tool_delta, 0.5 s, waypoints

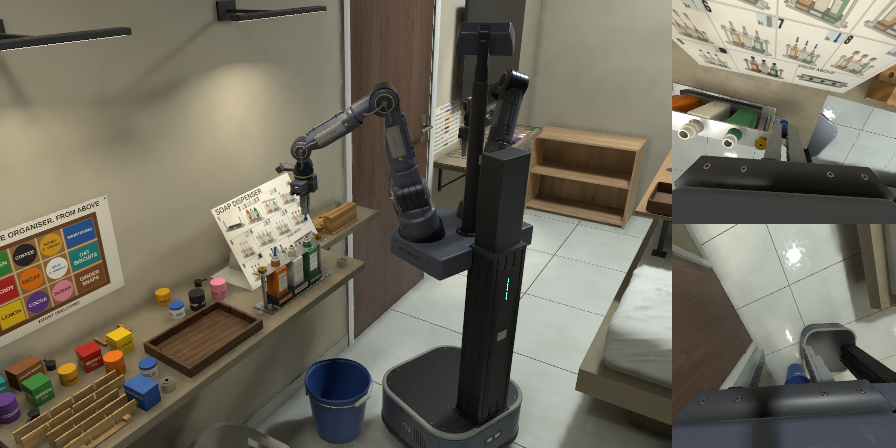R 579 785 2449, 0 100 0, 59 0 -80, 55. L -124 769 1819, 1 100 0, 44 -1 90, 6. Base. Camera 982, -1 41 91, 100 2 0

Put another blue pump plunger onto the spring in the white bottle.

R500500500 L461343477501500478494 B500500500
